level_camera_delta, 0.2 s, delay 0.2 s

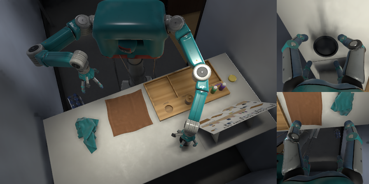R -330 995 559, 1 100 -1, -88 1 48, 126, tips 0 -73 123, 72 0 123, 0 72 123, -72 0 123. L 218 1275 286, 1 99 -10, -78 7 63, 98, tips 0 55 123, 55 0 123, 0 -55 123, -55 0 123. Base. Camera 1355, -6 90 44, 100 6 0

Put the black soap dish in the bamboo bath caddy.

Rt500500500i500500500m500500500r500500500 L501503500500500500501t500500500i500500500m500500500r500500500 B500500500
